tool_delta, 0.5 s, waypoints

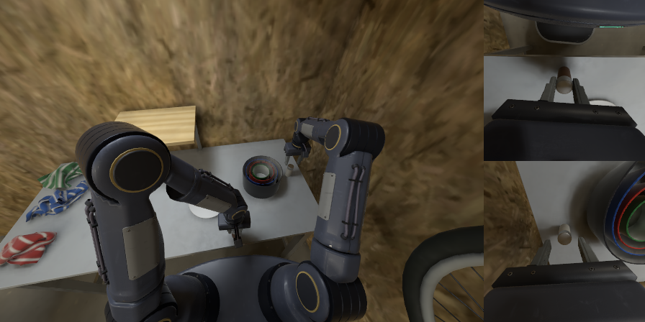R 260 623 549, 0 100 0, -100 0 -8, 54. L -28 662 224, -1 100 0, -100 -1 -9, 31. Base. Head -5 48. Camera 733, 0 75 67, 100 0 0

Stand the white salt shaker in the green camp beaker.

R500500513 L500500500500500500469 B500500500
